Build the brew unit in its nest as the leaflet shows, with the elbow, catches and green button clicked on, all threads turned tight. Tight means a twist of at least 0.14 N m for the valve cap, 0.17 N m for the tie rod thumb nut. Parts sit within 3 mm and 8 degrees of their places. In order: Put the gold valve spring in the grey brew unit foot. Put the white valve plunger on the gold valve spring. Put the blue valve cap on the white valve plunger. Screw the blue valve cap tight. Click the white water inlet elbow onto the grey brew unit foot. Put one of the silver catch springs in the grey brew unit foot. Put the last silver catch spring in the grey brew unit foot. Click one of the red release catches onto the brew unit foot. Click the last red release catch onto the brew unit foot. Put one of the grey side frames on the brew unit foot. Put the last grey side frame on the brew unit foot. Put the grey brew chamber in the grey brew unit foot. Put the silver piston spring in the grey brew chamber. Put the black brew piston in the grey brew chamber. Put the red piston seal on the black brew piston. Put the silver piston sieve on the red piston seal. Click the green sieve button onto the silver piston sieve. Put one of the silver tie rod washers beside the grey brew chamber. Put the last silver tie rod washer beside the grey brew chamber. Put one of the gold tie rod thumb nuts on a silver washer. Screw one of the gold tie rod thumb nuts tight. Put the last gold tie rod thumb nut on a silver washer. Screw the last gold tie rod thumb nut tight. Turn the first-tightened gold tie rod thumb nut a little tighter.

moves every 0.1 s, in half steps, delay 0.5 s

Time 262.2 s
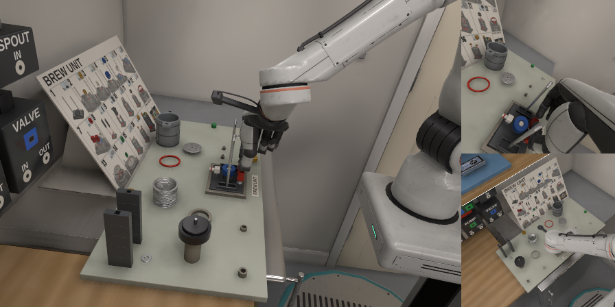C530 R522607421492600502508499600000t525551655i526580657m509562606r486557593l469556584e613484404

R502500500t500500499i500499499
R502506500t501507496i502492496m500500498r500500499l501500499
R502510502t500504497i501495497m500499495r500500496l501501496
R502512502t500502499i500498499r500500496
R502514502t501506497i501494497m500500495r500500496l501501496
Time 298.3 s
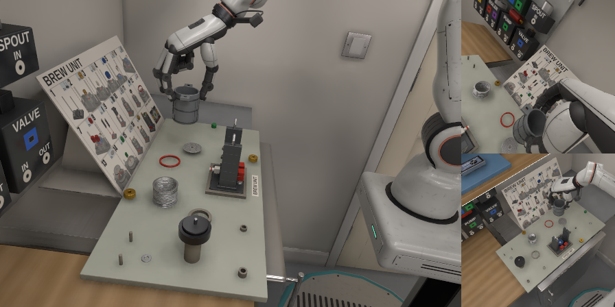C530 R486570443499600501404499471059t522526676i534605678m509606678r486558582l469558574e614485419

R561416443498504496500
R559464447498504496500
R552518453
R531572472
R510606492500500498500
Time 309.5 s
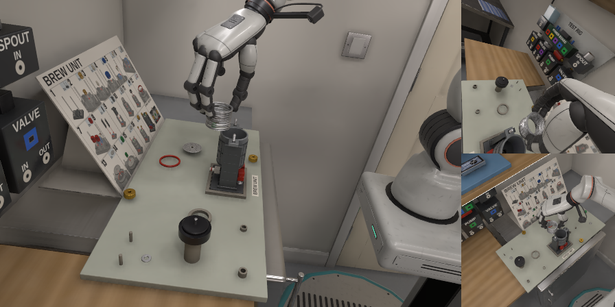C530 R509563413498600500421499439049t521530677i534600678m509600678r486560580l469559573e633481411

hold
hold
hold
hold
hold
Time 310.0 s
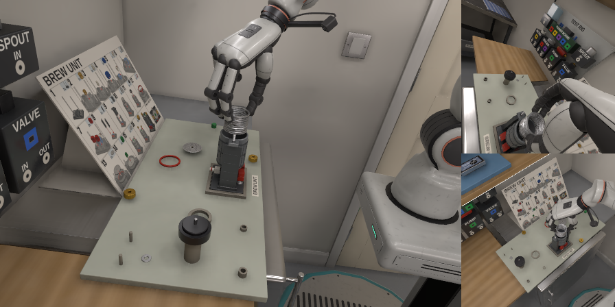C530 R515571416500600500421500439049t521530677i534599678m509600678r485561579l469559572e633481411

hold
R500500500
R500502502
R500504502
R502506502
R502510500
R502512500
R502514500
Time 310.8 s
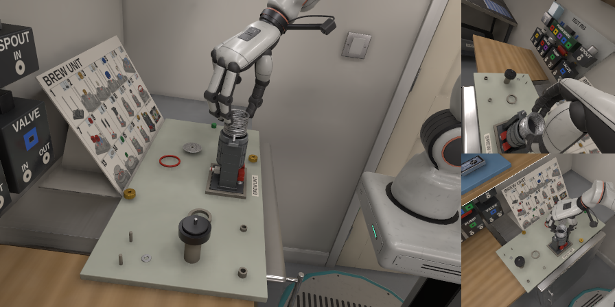C530 R514572416500600501421500439049t521530677i534600678m509600678r485561579l469559572e633481411

R502518502
R502522502
R502522500
R502516500
hold
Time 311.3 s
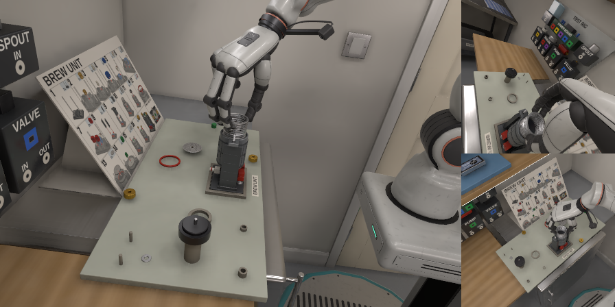C530 R514575416500600500421500439049t521530677i534600678m509600678r485561579l469559572e632481411

R502502500
hold
hold
hold
Rt500504500i500498500m500498500
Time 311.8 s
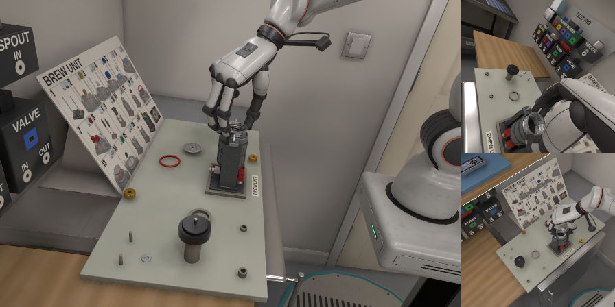C530 R514580417500600500421500439049t521530677i534599678m509600678r485561579l469559572e631481412

R500498502t500499500i500499500m500499500
Ri500501500m500501500
Rt500499500i500502500m500502500
R502498500t500499500i500503500m500503500
Rt500497500i500503500m500503500
Rt500495500i500507500m500507500r500498505l501498503
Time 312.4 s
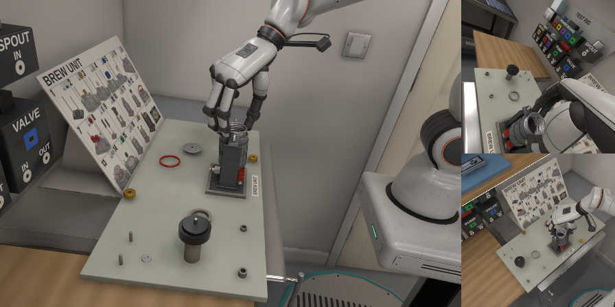C530 R514580417500600500421500439050t521529677i534600678m509600678r485561579l469559572e631481412

Rt500497500l501497505
Rr500498510l501497508
Rr500498507l500499505
Rr500500505l500500504
Ri499501500r500500503l501500502
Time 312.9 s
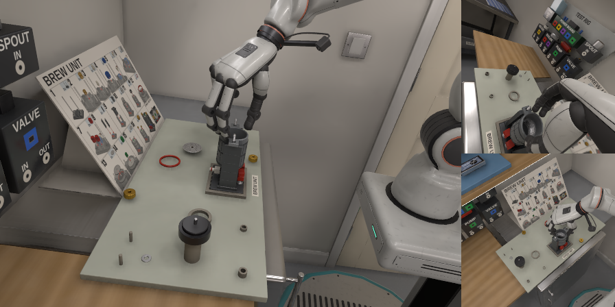C530 R514580417500600501421500439058t521525677i534604678m509605678r485560580l469559573e631481412

Rr500500503l501500502
Rl501500502
Rr500499502l501500502
R502496500
R502490500
R502482502l500500501
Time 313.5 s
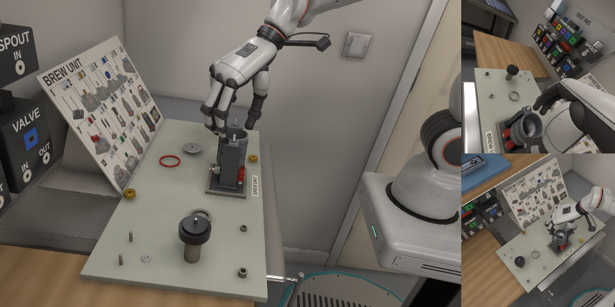C530 R514580417500600501421500439064t521524677i534609678m509609678r486558591l469556582e631481412

R502476502
R500476502
R500484500
hold
R502498500
hold
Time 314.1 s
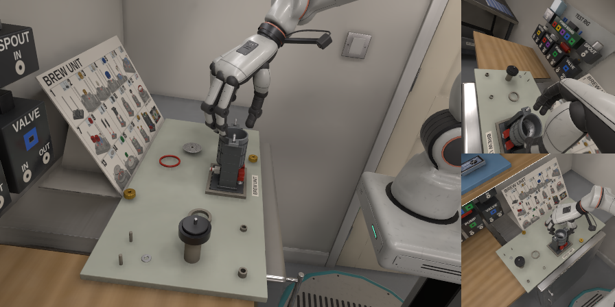C530 R515577417500600500421500439064t521524677i533609678m509609678r486557594l470556584e632481411

hold
Rt500499500i500502500m500499499
Rt500491501i498512502m499486493
Rt500477502i494524502m498467472
Rt500468500i490532499m499458446
Rt501471497i492525496m501470441
Rt500483496i494514496m501488464
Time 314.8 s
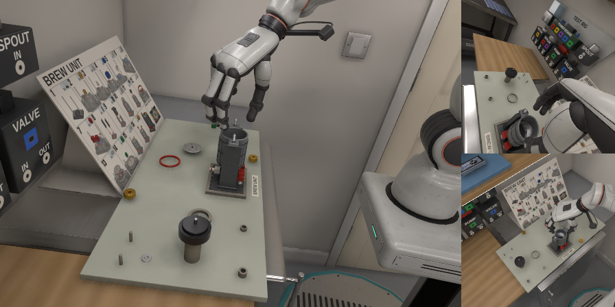C530 R514574417500600501421500439064t521524677i533610678m509609678r486557594l469556585e633481411

Rt500492498m501496486
Rm500499493
hold
Rm500501496
R498498490500498500500t500511502i500495502
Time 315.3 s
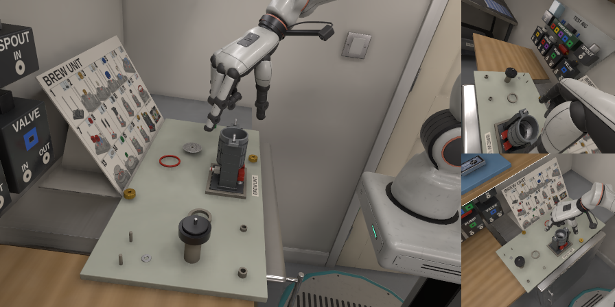C530 R514574417500600501421500439095t522487676i523644678m508562613r486557594l469556585e633481411

R493498470500496500500t500516502i500489502
R485502443500492500500t500515501
R478506411500486500500t500510500i500490500
R472510387500484500500t500510500i500489500
R470512379500484500500t500511500i500489500
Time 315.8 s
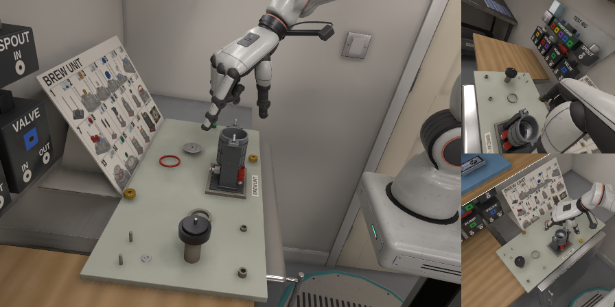C530 R514574416500600500421500438097t521486676i522647677m508562606r486557594l469556585e632481411

R468512377498482502500t500511500i500489500
R468512375496482502500t500509500i500489500
R470512375496482502500t500509500i500489500
R470514379496482502500t500508496i500489494
R475526399496484502500t500508491i500489487
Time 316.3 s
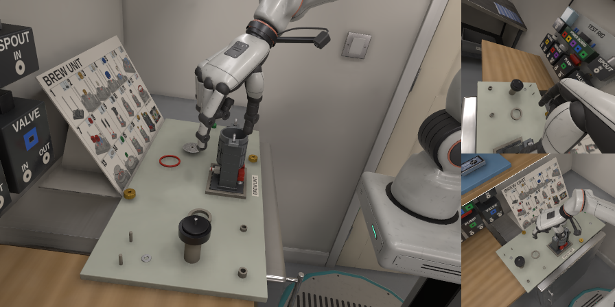C530 R507576391501600502429502430066t521508677i522628678m508562606r486557594l469556585e626482410

R482542429496486502500t501510483i502488480
R490548462496490502500t501507485i502489484
R497542488496494502500t501503492i502490492
R502526502t501505493i501490498
R504510504t501511495i501489500
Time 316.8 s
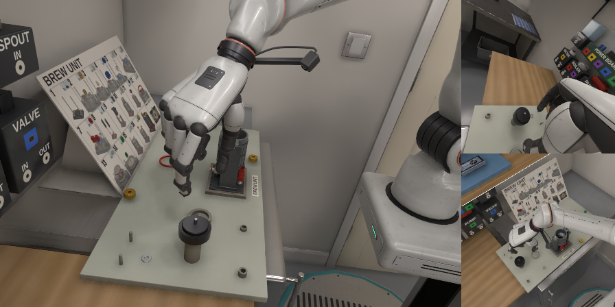C530 R499582359501600502442502418041t522523673i522609672m508562606r486557594l469556585e610485405

R502500502t501510496i500495500
Rt501508499i500495500
Rt501506500
Rt500497500i500498499
Rt500500499i501495498m500500497r500501498l501500498
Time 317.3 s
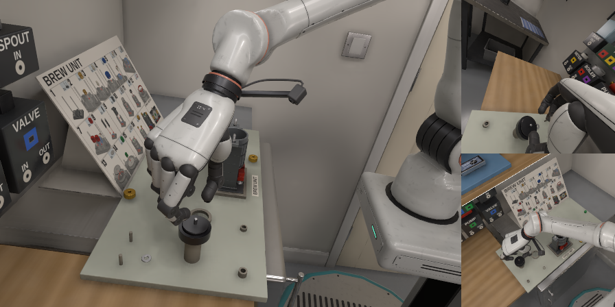C530 R497591354500600501447501415021t523535656i525591657m509562606r486557594l469556585e604487403

Rt500501500i500499500m500500501r500501500l501500500
Rt500506500m500500501r500500501
Rt500502500i500499500r500500501
Rt501503499i501496498m500500497r500500497l500500498
Rt500499500i500499500m500501500r500500499l500499500
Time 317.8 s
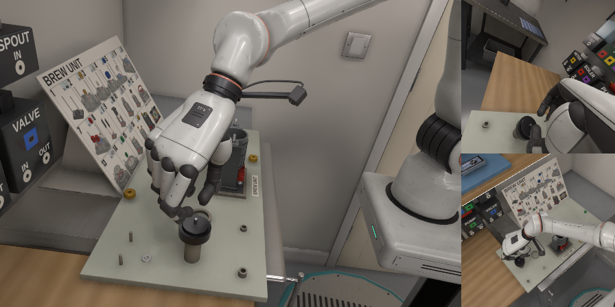C530 R497591354500600500447500415013t524540654i525587656m509562605r486557593l469556584e605487403

Rt500502499i500498499m500500499r500500499l500500499
Rt500501501i499502501m500500502r500500502l500500501
hold
Rt500501501
hold
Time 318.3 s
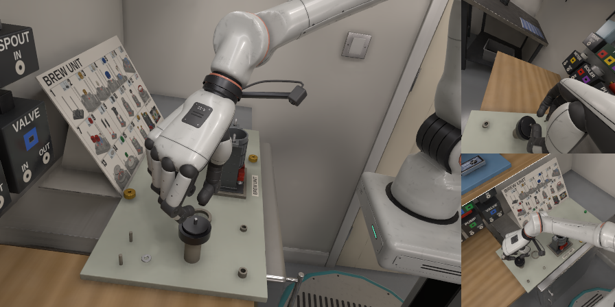C530 R497591354500600500447500415007t524545654i525585656m509562604r486557593l470555584e605487403

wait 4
R502498504
hold
hold
hold
R504514500
R506532500
R506538502
R502530502
